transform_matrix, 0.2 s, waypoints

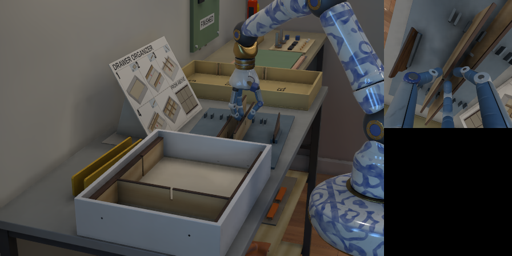R 410 -357 78, 0 -1 -100, 99 -17 0, 25, tips 0 -21 147, 18 10 146, -18 10 147. Camera 368 1355 696, 11 -93 -36, -99 -12 0
matrix: 0.171 0.985 0.002 0.410 0.985 -0.171 -0.008 -0.357 -0.007 0.003 -1.000 0.078; gripper: 0.025; thumb: 0.000 -0.021 0.147; index: 0.018 0.010 0.146; middle: -0.018 0.010 0.147

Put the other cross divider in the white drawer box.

matrix: 0.171 0.985 0.004 0.410 0.985 -0.171 -0.002 -0.356 -0.001 0.004 -1.000 0.066; gripper: 0.019; thumb: 0.000 -0.017 0.147; index: 0.015 0.009 0.146; middle: -0.014 0.008 0.147
